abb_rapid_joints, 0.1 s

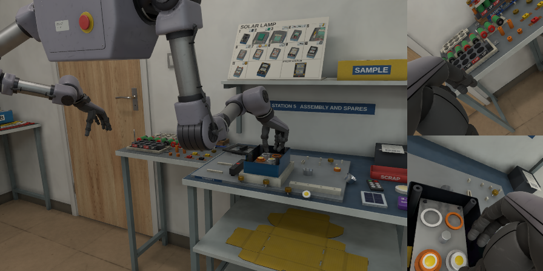R joints -2 6 105 -10 -71 32, 462 -343 128, 0 5 -100, 87 -49 -3, 36, tips 15 21 125, 23 73 125, 5 73 125, -11 40 66, -27 38 59. L joints -53 51 136 0 -46 51, 275 360 178, 0 0 -100, -100 0 0, 96, tips 15 12 123, 26 -105 124, 5 -106 125, -16 -106 122, -40 -102 103. Torso joints 569. Base. Camera -628 -661 451, 85 47 -23, 48 -88 -3
T_ROB_R: MoveAbsJ [-1.9,6.1,104.8,-10.3,-71.2,32.4], vmax, fine, tool0;
T_ROB_R: g_MoveTo 36.2;
T_ROB_R: Set_thumb [14.7,21.4,124.7];
T_ROB_R: Set_index [22.8,72.5,125.2];
T_ROB_R: Set_middle [5.0,72.6,125.1];
T_ROB_R: Set_ring [-11.3,39.7,65.8];
T_ROB_R: Set_little [-27.1,37.8,59.1];
T_ROB_L: MoveAbsJ [-52.6,51.4,135.7,0.5,-46.0,51.1], vmax, fine, tool0;
T_ROB_L: g_MoveTo 96.0;
T_ROB_L: Set_thumb [15.0,12.0,123.1];
T_ROB_L: Set_index [25.9,-105.4,124.4];
T_ROB_L: Set_middle [5.0,-106.2,125.3];
T_ROB_L: Set_ring [-16.1,-106.4,121.7];
T_ROB_L: Set_little [-39.7,-102.0,103.2];
Set_torso [568.8];
Set_base [0.0,0.0,0.0];

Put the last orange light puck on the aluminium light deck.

T_ROB_R: MoveAbsJ [-1.7,6.2,105.7,-10.1,-72.4,32.1], vmax, fine, tool0;
T_ROB_R: g_MoveTo 38.0;
T_ROB_R: Set_thumb [14.8,20.8,124.7];
T_ROB_R: Set_index [22.5,73.0,125.2];
T_ROB_R: Set_middle [5.0,73.4,125.1];
T_ROB_R: Set_ring [-11.3,39.7,65.9];
T_ROB_R: Set_little [-27.4,37.7,59.1];
T_ROB_L: MoveAbsJ [-52.7,51.6,135.7,0.4,-45.9,51.3], vmax, fine, tool0;
T_ROB_L: Set_thumb [15.0,11.9,123.1];
